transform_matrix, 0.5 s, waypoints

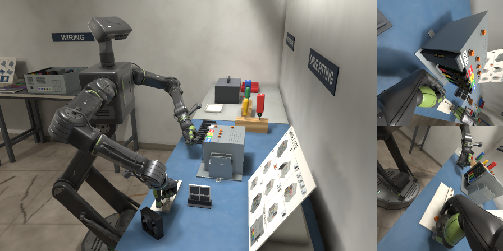R 304 -440 20, -1 0 -100, 17 99 0, 9, tips 18 29 107, 18 64 108, 7 43 74, -10 40 66, -21 39 60. L 408 -63 111, -1 -100 4, -53 4 85, 0, tips 15 -44 124, 21 -54 126, 4 -51 125, -13 -51 121, -28 -53 109. Base. Camera 457 -1319 676, -5 93 -37, 100 4 -3
right matrix: -0.985 0.170 -0.007 0.304 0.170 0.985 0.004 -0.440 0.008 0.003 -1.000 0.020; gripper: 0.009; thumb: 0.018 0.029 0.107; index: 0.018 0.064 0.108; middle: 0.007 0.043 0.074; ring: -0.010 0.040 0.066; little: -0.021 0.039 0.060
left matrix: 0.846 -0.533 -0.014 0.408 0.011 0.043 -0.999 -0.063 0.533 0.845 0.042 0.111; gripper: 0.000; thumb: 0.015 -0.044 0.124; index: 0.021 -0.054 0.126; middle: 0.004 -0.051 0.125; ring: -0.013 -0.051 0.121; little: -0.028 -0.053 0.109
base: 0.000 0.000 0.000

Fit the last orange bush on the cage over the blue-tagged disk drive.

right matrix: -0.985 0.170 -0.007 0.304 0.170 0.985 0.004 -0.433 0.008 0.003 -1.000 0.000; middle: 0.007 0.043 0.075
left matrix: 0.846 -0.533 -0.014 0.407 0.011 0.043 -0.999 -0.063 0.533 0.845 0.042 0.111; thumb: 0.015 -0.048 0.123; index: 0.021 -0.051 0.125; middle: 0.004 -0.050 0.125
